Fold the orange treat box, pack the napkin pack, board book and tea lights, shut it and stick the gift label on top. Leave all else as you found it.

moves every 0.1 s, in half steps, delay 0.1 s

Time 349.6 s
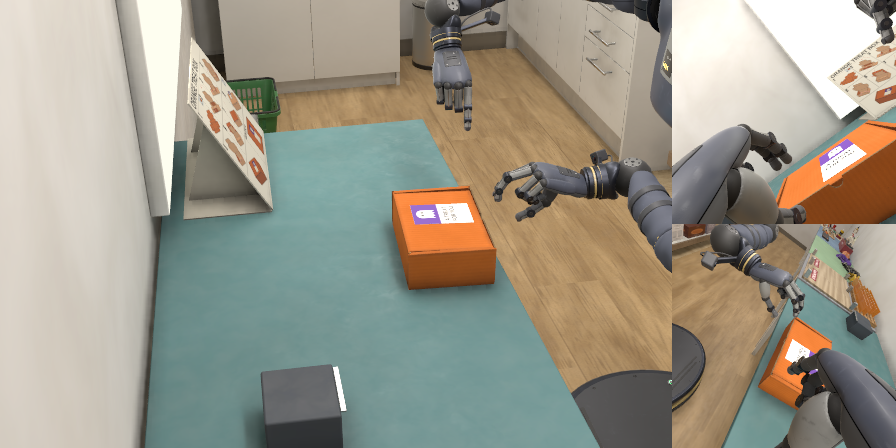C530 R557691691508600501506500400072t515488623i516605624m506544574r491540566l479539560e607638767 L573708624427568498568573501056t515488624i524417626m506417626r490460566l479461560e636696544

L474476449498512488500t500516498
L476478449498510488500e500436437
L476478449500510485500m500498500
L476476449500510485500t500501500
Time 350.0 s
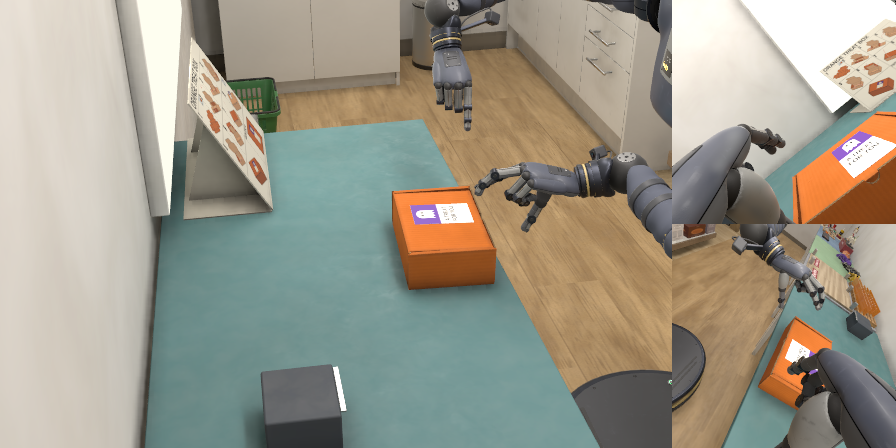C530 R557691691508600501506500400072t515488623i516605624m506544574r491540566l479539560e607638767 L567703613434575503575566494096t515511623i524395624m506394625r490460566l479461560e636683530

L476478449498512486500
L476478449498512486500
L475478447498510486500
L476478449498510486500
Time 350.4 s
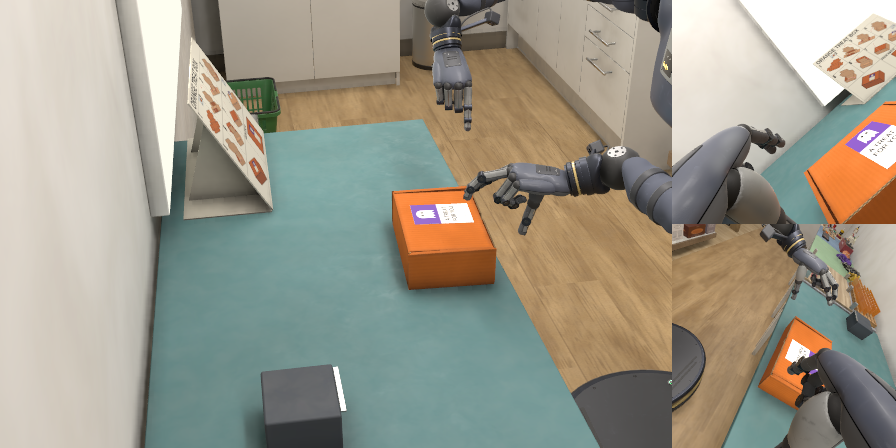C530 R557691691508600501506500400072t515488623i516605624m506544574r491540566l479539560e607638767 L562698602443582507581557486096t515513623i524395624m506393625r490460566l479461560e639668519

L476478449500512485500
L477478451500512485500
L480478454498508488500
L482482462499508490500
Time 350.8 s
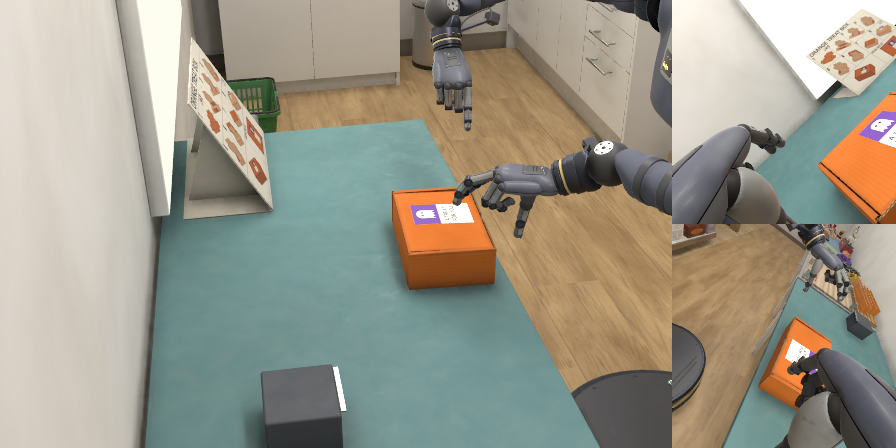C530 R557691691508600501506500400072t515488623i516605624m506544574r491540566l479539560e607638767 L557694590453588511585548478096t515512623i524395624m506393625r490460566l479461560e644655512

L487488472500506492500
L493492483
L496496493499502498500
hold
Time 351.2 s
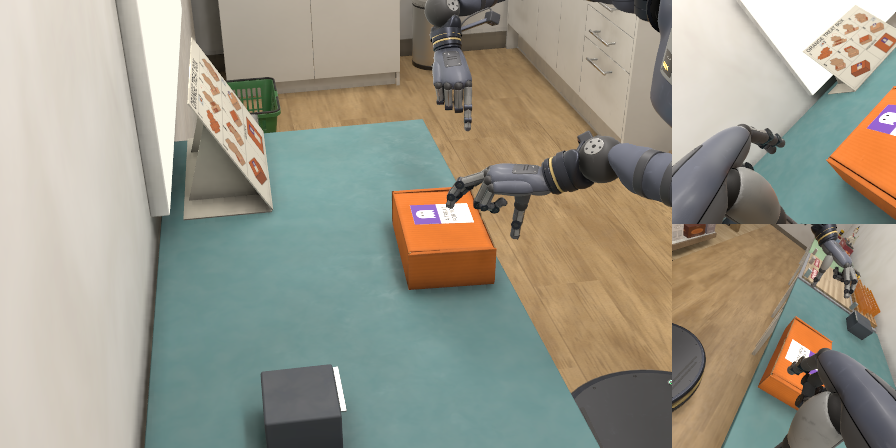C530 R557691691508600501506500400072t515488623i516605624m506544574r491540566l479539560e607638767 L555691584459590512587543475096t515512623i524395624m506393625r490460566l479461560e647649509

hold
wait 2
L502500499
L504500499
hold
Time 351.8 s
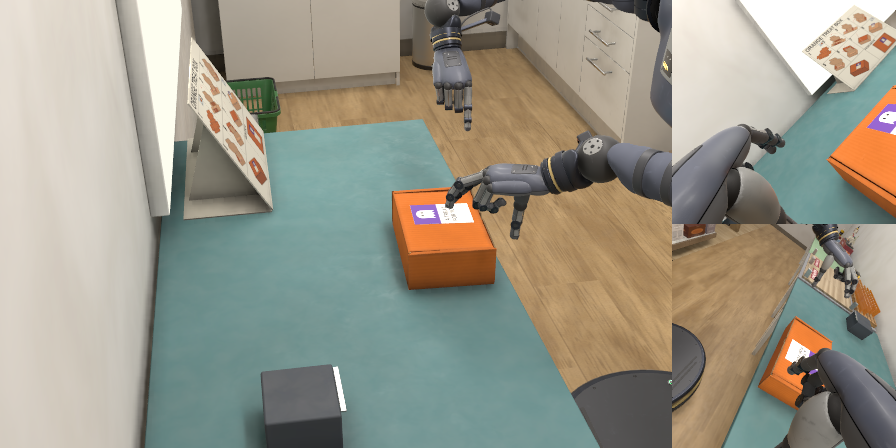C530 R557691691508600501506500400072t515488623i516605624m506544574r491540566l479539560e607638767 L555691584459590512587543474096t515512623i524395624m506393625r490460566l479461560e647648509

hold
L501500502
hold
hold
hold
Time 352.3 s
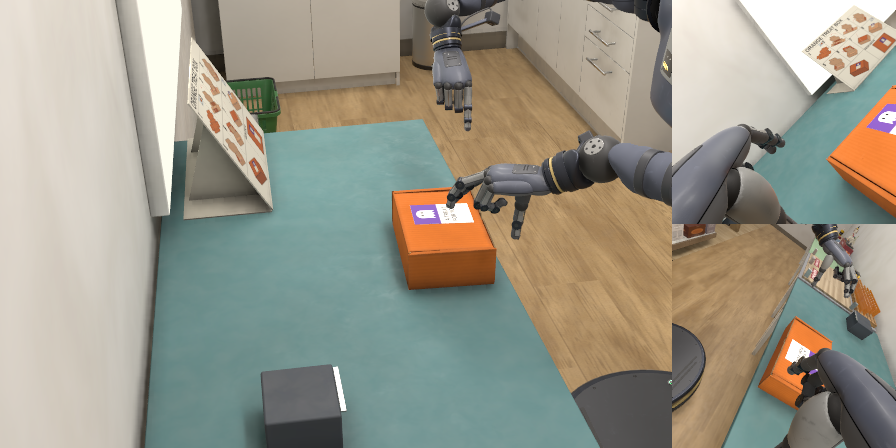C530 R557691691508600501506500400072t515488623i516605624m506544574r491540566l479539560e607638767 L555691584459590512587543474096t515512623i524395624m506393625r490460566l479461560e647648509

hold
hold
hold
hold
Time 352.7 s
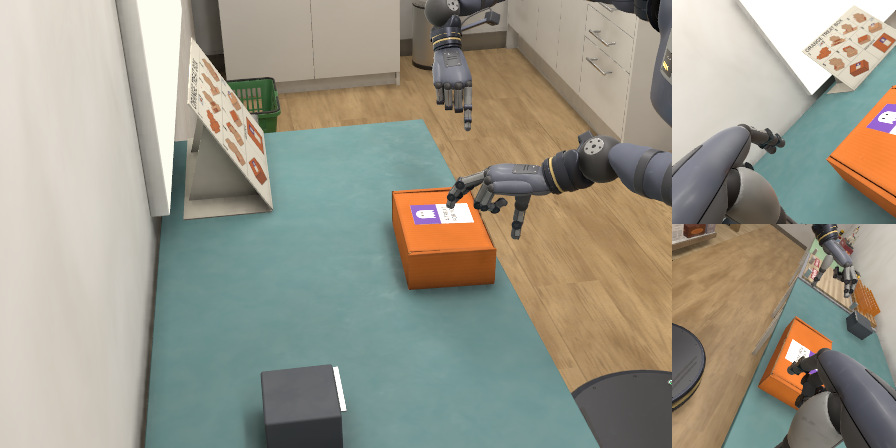C530 R557691691508600501506500400072t515488623i516605624m506544574r491540566l479539560e607638767 L555691584459590512587543474096t515512623i524395624m506393625r490460566l479461560e647648509

hold
hold
hold
hold
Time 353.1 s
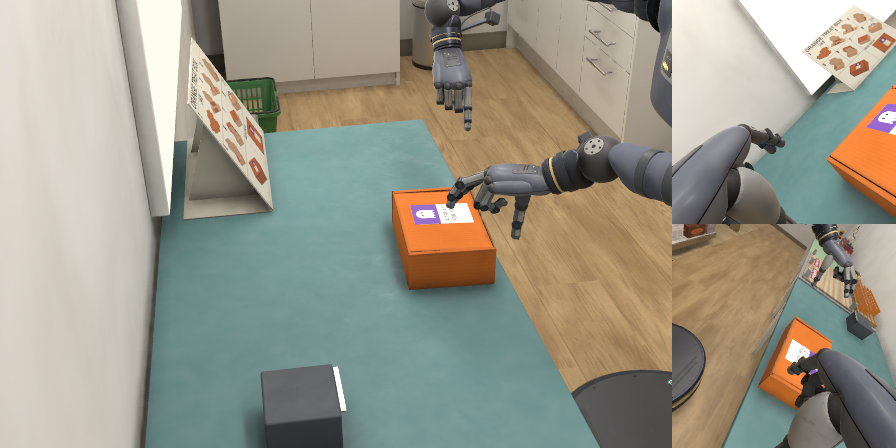C530 R557691691508600501506500400072t515488623i516605624m506544574r491540566l479539560e607638767 L555691584459590512587543474096t515512623i524395624m506393625r490460566l479461560e647648509

done
